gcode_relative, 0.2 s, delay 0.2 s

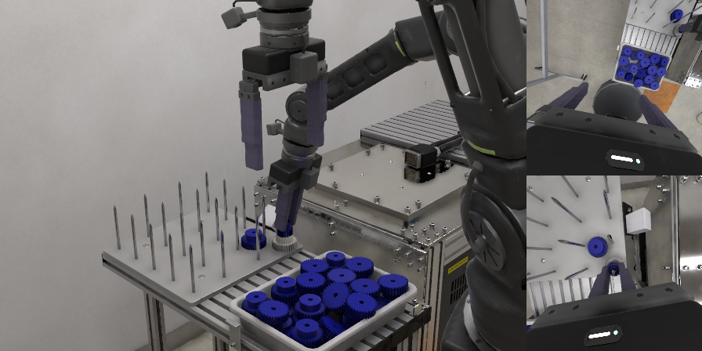R 702 -115 70, 21 2 -98, 13 -99 0, 22. L 436 154 368, 0 0 -100, 0 -100 0, 110. Camera -210 816 714, 67 -64 -39, -70 -72 -2

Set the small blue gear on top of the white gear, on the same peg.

T1 G91 G1 X0.0 Y0.0 Z0.0 A0.0 B0.0 C0.0 S45.6
